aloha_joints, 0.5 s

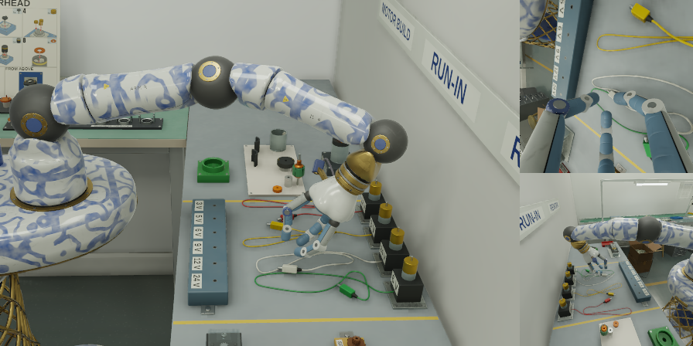R joints 15 73 -49 43 33 107 -19, 479 -287 67, -50 18 -84, 73 -43 -53, 26, tips 0 -21 147, 18 10 146, -18 10 146. Torso joints 505. Base. Camera 87 -1161 734, 30 82 -48, 95 -32 4
[0.270, 1.267, -0.861, 0.756, 0.570, 1.863, -0.337, 0.18, 0.000, -0.021, 0.147, 0.018, 0.010, 0.146, -0.018, 0.010, 0.146, 0.505, 0.000, 0.000, 0.000]

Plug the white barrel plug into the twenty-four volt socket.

[0.269, 1.275, -0.855, 0.770, 0.572, 1.839, -0.342, 0.19, 0.000, -0.021, 0.147, 0.019, 0.011, 0.147, -0.019, 0.011, 0.147, 0.505, 0.000, 0.000, 0.000]
